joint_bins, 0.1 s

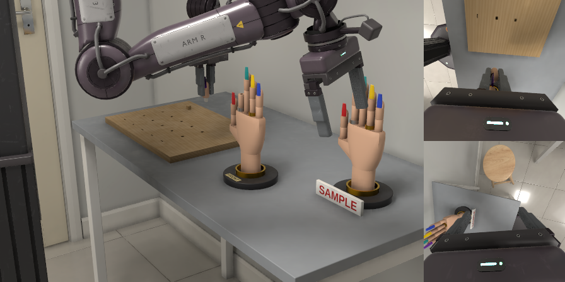R joints -3 2 17 114 14 -97 30, 449 -366 1025, 23 -8 -97, -85 -51 -16, 110. L joints 75 49 -112 105 -59 -18 67, 387 218 929, 0 0 -100, 97 24 0, 16. Torso joints 915. Base. Camera -64 -1261 1346, 28 90 -34, 95 -31 -2

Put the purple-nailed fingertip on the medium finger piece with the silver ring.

128 128 128 128 128 128 128 255 132 118 134 129 117 131 140 0 128 128 128 128
